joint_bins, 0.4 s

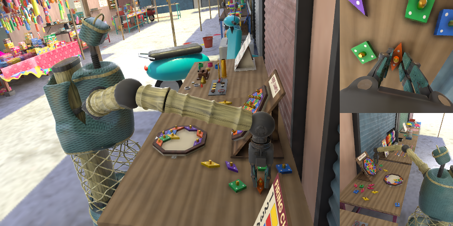R joints 126 49 20 57 -47 -73 -89, 817 -739 35, -1 1 -100, 97 -25 -1, 26. Torso joints 460. Base. Camera 621 -1534 707, -11 91 -41, 99 5 -15

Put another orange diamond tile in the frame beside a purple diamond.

127 128 128 128 128 128 128 1 128 128 128 128
